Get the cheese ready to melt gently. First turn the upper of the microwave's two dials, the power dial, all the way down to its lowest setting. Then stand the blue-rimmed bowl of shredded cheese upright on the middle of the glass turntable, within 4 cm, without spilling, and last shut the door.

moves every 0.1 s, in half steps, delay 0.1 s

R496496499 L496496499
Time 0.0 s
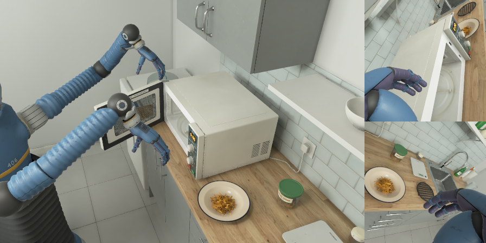C535 R472696478500600500593500462116t515473639i523611642m506611642r489611637e357695421 L460686626500600500407500537116t515527639i523389642m506389642r490388637e375713702

R496492499 L496492499
R496482499e499482510 L496482499e510502495
R494470500e496464510 L494470498e514496491
R493456499500500497500e492452512 L493460499e511484494
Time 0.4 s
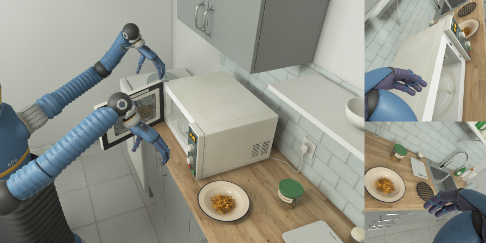C535 R472694478500600500593500462116t515473639i523611642m506611642r489611637e357693421 L460684626500600500407500538116t515527639i523389642m506389642r490388637e376713701

R493454499e495452514 L492454501e512480492
R496448499e497448519 L494448500e516476488
R497448500e498446520 L500448497e511470491
R497456497e500454516 L500456497501500499500e507470495
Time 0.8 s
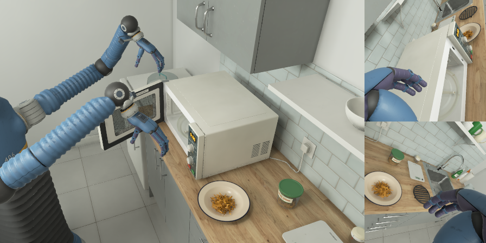C535 R472684478501600500593499462116t515473639i523611642m506611642r489611637e354681423 L459674626500600500407500538116t515527639i523389642m506389642r490388637e379708699

R497462497e501458514 L497460497e504472496
R497456497e500456516 L497456497e504470496
R496462499e502462515 L496460499e503472497
R497464497e504464514 L496462499e504474496
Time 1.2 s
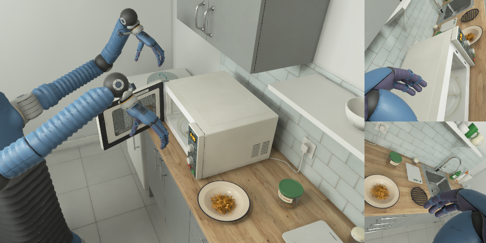C535 R472675478500600500593499462116t515473639i523611642m506611642r489611637e352671424 L459665626501600500407501538116t515527639i523389642m506389642r490388637e380701698

R497462497e504462514 L497462497e504472496
R497460497e504460514 L497460497e504470496
R497458497e504460514 L497456497e505470494
R496458499e504458514 L497456497e505468494
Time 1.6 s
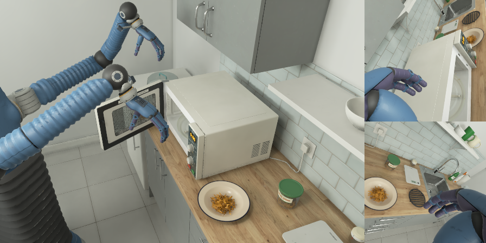C535 R472668478500600500593499462116t515473639i523611642m506611642r489611637e351662425 L459658626501600500407501537116t515527639i523389642m506389642r490388637e381694697

R496460499e504458514 L497458497e503468497
R497462497e504462514 L497460497e503470497
R497462497e505464515 L499460499e505474494
R499466499500500500500e506468514 L499464499e505476497
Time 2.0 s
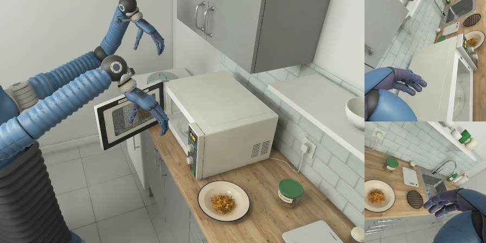C535 R472660478500600500593500462116t515473639i523611642m506611642r489611637e350653425 L459649626501600500407501538116t515527639i523389642m506389642r490388637e382687696

R499460499e506462514 L497460497e507472495
R496456499e505456512 L497456497e505468497
R494456498e505458512 L496454499e507468495
R496462496e508462512 L496458499e507472495
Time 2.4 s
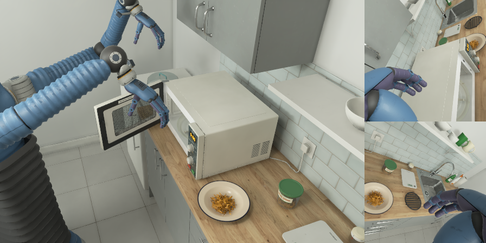C535 R472652478500600500593500462116t515473639i523611642m506611642r489611637e350644426 L460641626501600500407501538116t515527639i523389642m506389642r490388637e383680695

R497458497e506460514 L497456497e509472492
R499460499e506460514 L498458496e509472492
R499462499e506462514 L497462497e511476491
R497466497e506466511 L496466499e509480492
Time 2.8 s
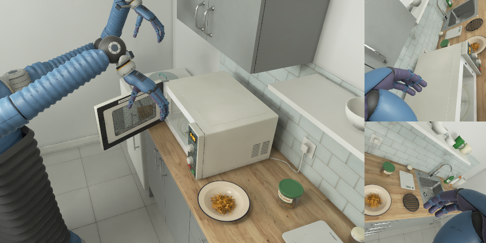C535 R472644478500600500593500462116t515473639i523611642m506611642r489611637e349634426 L460633626501600500407501538116t515527639i523389642m506389642r490388637e385674693

R496474499e507470507 L496474499e508486494
R496484499e509482508 L497482497e509496492
L497492497499500501500e509506492
Re509506514 Le505508494
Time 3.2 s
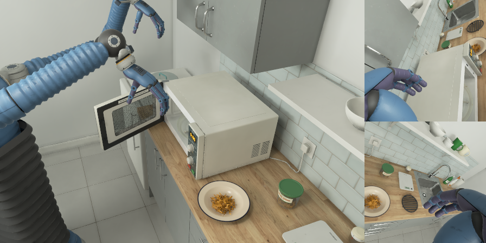C535 R472640478500600500593500462116t515473639i523611642m506611642r489612637e349627426 L460629626501600500407501538116t515527639i523389642m506389642r490388637e386670692

hold
hold
R494490498500500500500 L494490498
R496494499501502501500t500502501i500498500m500498500r500498500 L496492496501502499500t500499501i500502500m500502500r500502500
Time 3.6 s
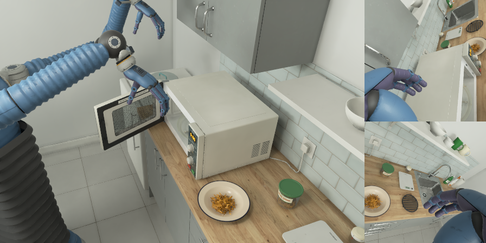C535 R473640478500600500593500462116t515473639i523611642m506611642r489612637e349628426 L460629626500600499407500537116t515527639i523389642m506389642r490388637e387671691

R499510504507510501500t500505502i500495500m500495500r500495500 L497500492504508498500t500496502i500505500m500505500r500505500
R505528512514520502500t500508502i500492500m500492500r500492500 L498508485508514499500t500493502i500508500m500508500r500508500
R514552520524532506500t500510502i500490500m500490500r500490500 L501512477510520501500t500491502i500510500m500510500r500510500
R519568530533542508500t500510501i500489500m500489500r500489500 L504516471511524499500t500490501i500511500m500511500r500511500
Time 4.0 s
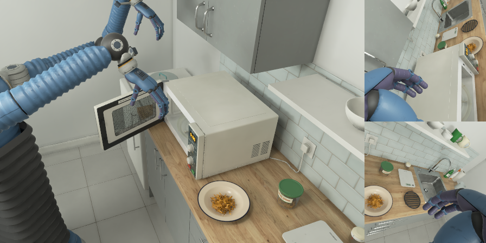C535 R474644480499600507588504453109t515480641i523604642m506604642r489605637e350629427 L460631624500600504410499544112t515522640i523396642m506396642r490395637e387671691

R523580537537550509500t500507503i500489500m500489500r500489500 L502520467514530499500t500491503i500511500m500511500r500511500
R522584538540554512500t500510500i500490500m500489500r500489500 L501522466515534498500t500490501i500511500m500511500r500511500
R518582537543556514500i500490500m500489500r500489500 L499522465515534498500t500488500i500510500m500511500r500511500
R516576536544554517500t500504498i500489500m500489500r500489500 L499524462517536499500t500489499i500511500m500511500r500511500
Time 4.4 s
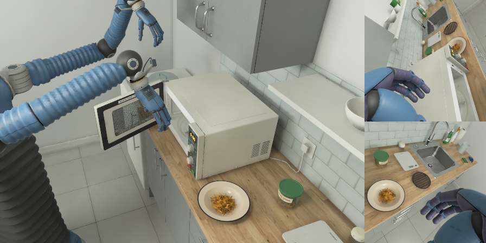C535 R479662490499593536565528429083t515492643i523590642m506590642r490591637e356639431 L462636618503599514422494563083t515508644i523410642m506410642r490409637e390672688

R515570532545552519500t500503499i500495500m500495500r500495500 L499524462517536499500t499499498i500511500m500511500r500511500e508496491
R515566532547550520500t500507499i500496500m500496500r500496500 L501524463517536499500t500499498i500511500m500511500r500511500e503490497
R513560530547548523500t500511500 L501524463517536499500t500495498i500505500m500505500r500505500e506494490
R512560529548548524500t500502501i500495500m500497500 L501528463517536499500t500492501i500505500m500505500r500505500
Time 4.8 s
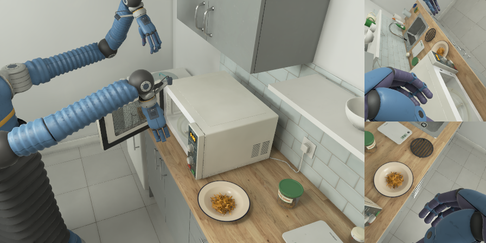C535 R484676499506577564529560425070t515497642i523582642m506582642r490583637e362652433 L463642611509596525441485580066t515504642i523424642m506424642r490423637e392672685

R510562528550546525500t500520504i499485498m500492499 L502530464517536499500t500491501i500504500m500504500r500503500
R512546529550544525500t500501500i500501500m501500500 L503520463516536500500t500490501r500503500
R509548529551542527500t500511501i500497499m500498499 L499522465516536500500t500495501i500504499
R506552527551542529500t500492498i501509501m500504501 L498526466517536499500t501476503i499514497m500507498e511498488
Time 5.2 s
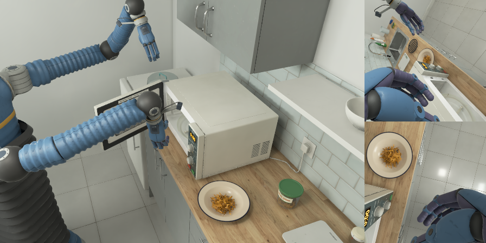C535 R488688507519552583493585448054t515507645i523575642m506578642r490582637e365668435 L465649604517593533464475590050t515493644i523428642m506428642r490427637e396673681

R504550525550540531500 L499526465517536499500t500499500i500499500m500499500e504488493
R504544525550538534500t500493498 L499524465517536499500t500491501i500502500m500502500
R503556524550534537500i500501500m500501500 L498534466517536499500t499509498i501492502m500496501
R506542524552532538500 L502524464515536498500
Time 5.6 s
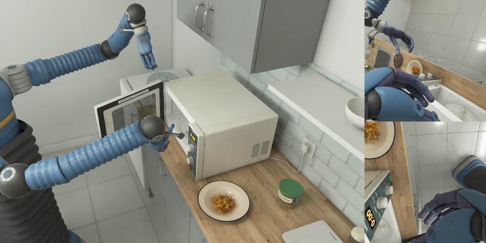C535 R490699513535526590461592489064t515502643i523581642m506580643r490581637e365686433 L465656598527588539489463592037t515484645i523432641m506430642r490427637e397671679

R504542522552530538500 L502524464515536498500e513498482
R503544521552528541500 L499526467517536499500e506486490
R501538520552526541500 L498524466517536499500e506488490
R501540520554524542500 L498528466517536499500
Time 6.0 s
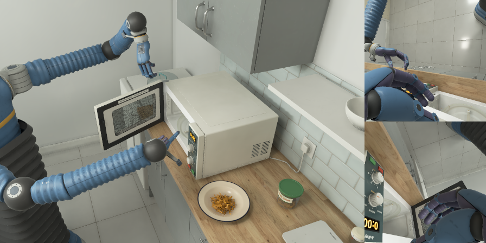C535 R493706518551505586439572532064t515502643i523581642m506581642r490581637e363703435 L467661590539583540512452587046t514489644i523429642m506428642r490427637e400670675

R501538517554520542500 L499528465517536499500e516500476
R501538517554518542500 L501528466517536499500e509486484
R500534516554518542500 L501526469517536499500e509488484
R498532517555518543500 L498524469517536499500
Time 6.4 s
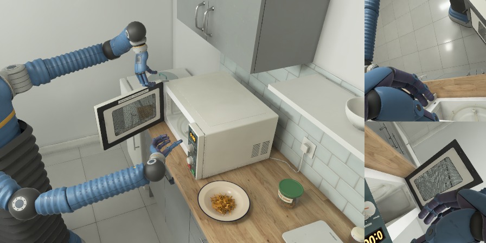C535 R495715521564492576429532563064t515502643i523581642m506581642r490581637e360722439 L469668583550577539534441574046t514489644i523429642m506428642r490427637e402669672

R500532516555518543500 L499526467517536499500
R501532517554518542500 L501526466517536499500e512496481
R501530517554518542500 L501526469517536499500e506484487
R500528518555518543500 L500524470517536499500e508490485
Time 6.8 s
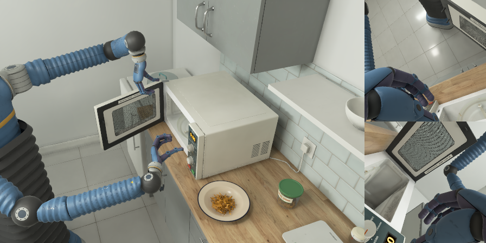C535 R497722524577487563436481575064t515502643i523581642m506581642r490581637e354741446 L470674577560572533551433554046t514489644i523429642m506428642r490427637e404668668

R498530517555518543500 L500526470516534500500e512502481
R501528517554518542500e467566546 L501524469514534499500
R501526517551518539500e471552536 L501522472514530499500
R501524514548518537500e475544528 L500520476513526498500e506496487
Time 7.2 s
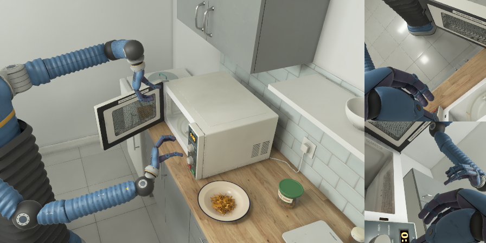C535 R498729527587493548459435564064t515502643i523581642m506581642r490581637e346757454 L471680570568569525561428532046t514489644i523429642m506428642r490427637e406666665

R498518511539514529500e482530524 L499514480510522498500e502486491
R498512509527510521500e490518520 L498508485508518499500e501486496
R497504503515504510500e498508517 L498504490e501492496
hold
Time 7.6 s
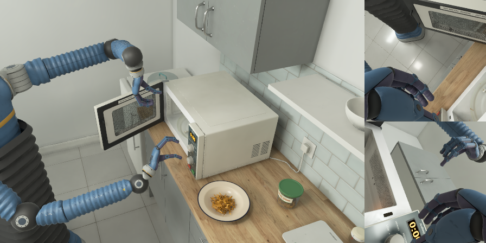C535 R499734529592500539480415548064t515502643i523581642m506581642r490581637e341764457 L472683566572567519564425517046t514489644i523429642m506428642r490427637e406664663

L496496499500500500500
hold
hold
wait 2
R496492499 L494494498
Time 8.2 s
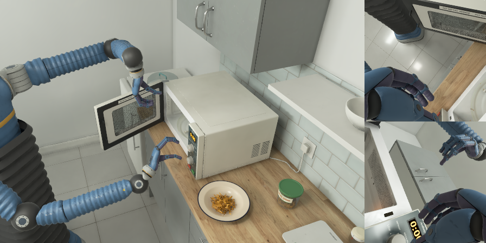C535 R499734529592500539480414547064t515502643i523581642m506581642r490581637e340765458 L472684566572567519565426517046t514489644i523429642m506428642r490427637e406663663

R494490498 L494492498
L494492498
hold
hold
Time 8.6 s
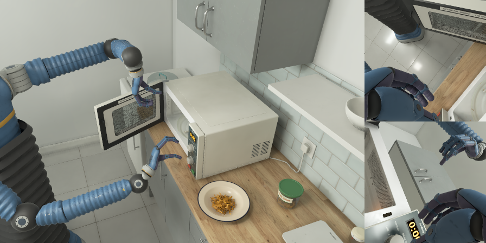C535 R498733529592500539480414547064t515502643i523581642m506581642r490581637e340765458 L472683566572567519565426517046t514489644i523429642m506428642r490427637e406663663

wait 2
Le495476503
Le488454508
R496494499 Le485448508
Le486450504
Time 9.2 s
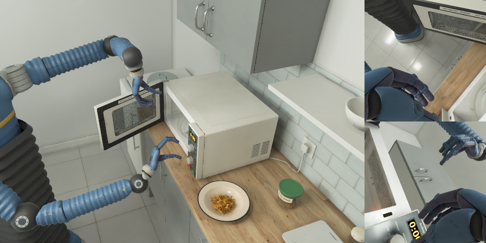C535 R499733529592500539480414547064t515502643i523581642m506581642r490581637e340765458 L472683566572567519564425517046t514489644i523429642m506428642r490427637e405658664

Le486454504
L497494497e486450501
L497496497e484450500
Le484450497
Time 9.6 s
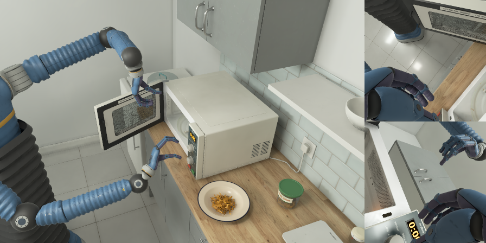C535 R498733529592500539480414547064t515502643i523581642m506581642r490581637e340765458 L471683566572567519565425517046t514489644i523429642m506428642r490427637e401646665

Le484452497
Le483450495
Le483448493
Le482448490
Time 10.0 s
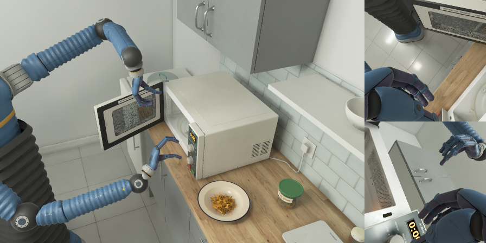C535 R498733529592500539480414547064t515502643i523581642m506581642r490581637e340765458 L472683566572567519564425517046t514489644i523429642m506428642r490427637e397635665

Le481446486
Le479446484
Le480446480
Le480446480
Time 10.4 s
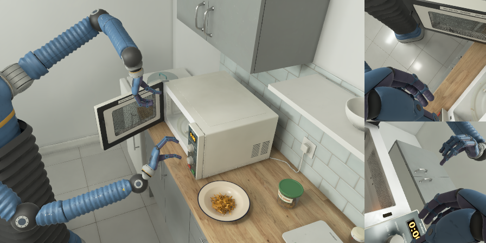C535 R498733529592500539480414547064t515502643i523581642m506581642r490581637e340765458 L472683566572567519564425517046t514489644i523429642m506428642r490427637e393622662

Le479446476
Le479446473
Le477446469
Le481452470
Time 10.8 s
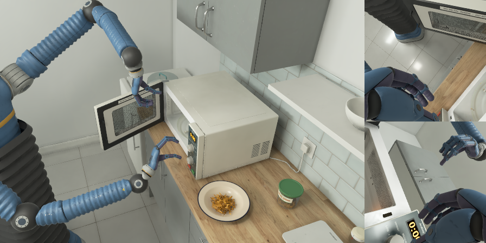C535 R498733529592500539480414547064t515502643i523581642m506581642r490581637e340765458 L472683566572567519564425517046t514489644i523429642m506428642r490427637e387610658

hold
hold
hold
hold
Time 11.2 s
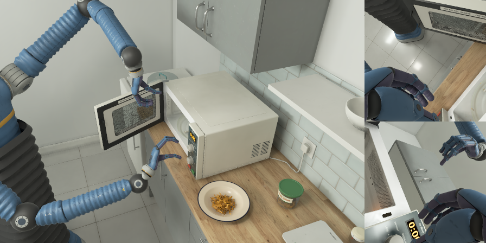C535 R498733529592500539480414547064t515502643i523581642m506581642r490581637e340765458 L471683566572567519564425517046t514489644i523429642m506428642r490427637e384603654

hold
hold
R514498505500502500500t500504501i500496500m500496500r500497500e521480513
R533502514t500507501i500493500m500493500r500493500e540462522 L496496499
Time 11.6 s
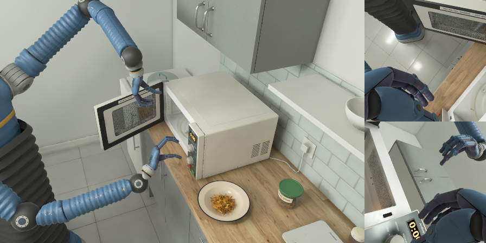C535 R498733529592500539480414548064t515502643i523581642m506581642r490581637e340765458 L472683566572567519565426517046t514489644i523429642m506428642r490427637e384603654

R544504520t500510501i500490500m500490500r500490500e549452530
R547506520t500511501i500489500m500489500r500489500e549448532
R544504517t500511501i500489500m500489500r500489500e547448534
R535500515t500512500i500489500m500489500r500489500e542452531
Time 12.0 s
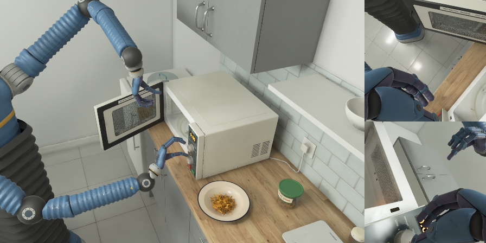C535 R507735532592500538480414548044t515512644i523570642m506570642r490571637e348757462 L472683566572567519565426517046t514489644i523429642m506428642r490427637e384603655

R517498507i500495500m500494500r500495500e527468521 Le504500493
Rt500499500i500499500m500499500r500495500
Rt500508501i499494498m500497498r500496500
R500494500t500518501i498488496m500494497
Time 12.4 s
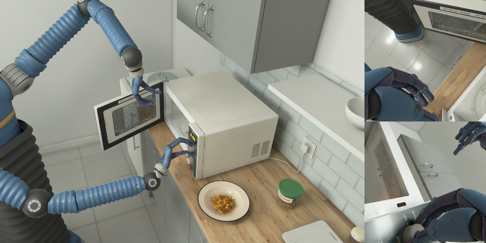C535 R512736534592500538480414548032t515517644i524564643m506564643r490562638e353751464 L471683566572567519565425517046t514489644i523429642m506428642r490427637e383603654

Rt501527500i498486495m500493497
hold
R499494501
hold
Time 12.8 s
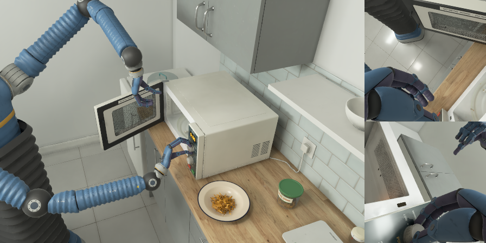C535 R512736534592500538480414548029t515518645i524563642m506563642r490558637e353751464 L472683566572567519565426517046t514489644i523429642m506428642r490427637e383603654

Rm500492497
R500492500488500495500
R500492500469500486500e524450473
R499492501446500476500e536414444
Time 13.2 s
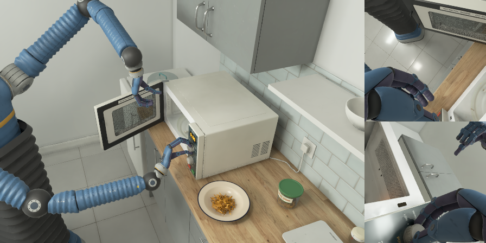C535 R512736534592500538479416550029t515518645i524563642m506563642r490558637e353751464 L472683566572567519565426517046t514489644i523429642m506428642r490427637e383603654

R500492500424500468500e543390434
R500492500411498464500
R499492501406498462500
R500492503404498463500
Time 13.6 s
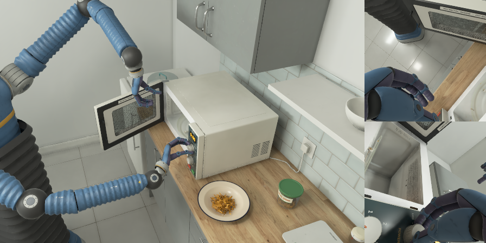C535 R512736534593500538466456583029t514519645i524563642m506563642r490558637e359733449 L472683566572567519565426517046t514489644i523429642m506428642r490427637e383603654

R500494503404498463500
R500494503406500462500t503525500
R499494504406500462500
R499494504404498463500
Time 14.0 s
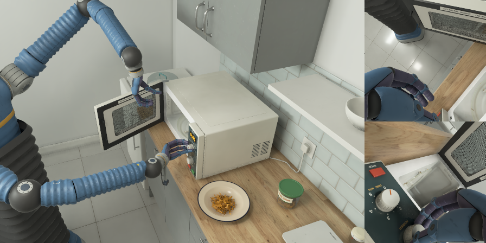C535 R513736534593499538464528589029t514518645i524563642m506563642r490558637e364708439 L471683566572567519565426517046t514489644i523429642m506428642r490427637e383603654

R499496504404498463500e529338542
R500496503414500467500e525354562
R500496503428500473500e519370578
R499496504439500478500
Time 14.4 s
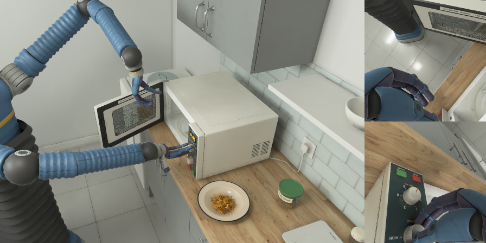C535 R512736534592499538480584551029t515518645i524562642m506563642r490558637e369675444 L471683566572567519565426517046t514489644i523429642m506428642r490427637e383603655

R499498504448500480500e512380628
R500496503464502487500
R499496501477502493500
R500496500486500495500
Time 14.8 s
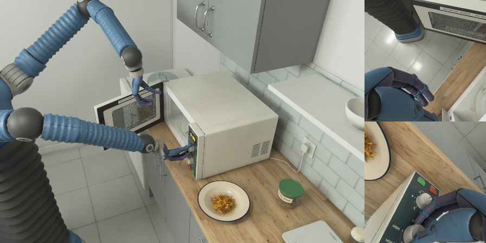C535 R512736534592499538494598517029t515519645i524563642m506563642r490558637e370648466 L471683566572567519565426517046t514489644i523429642m506428642r490427637e383603654

R501496499487500497500
R500498503489500498500t504523499i497486495e508506531
R495508512489498501500e508542475
R494508513489500498500e514590411
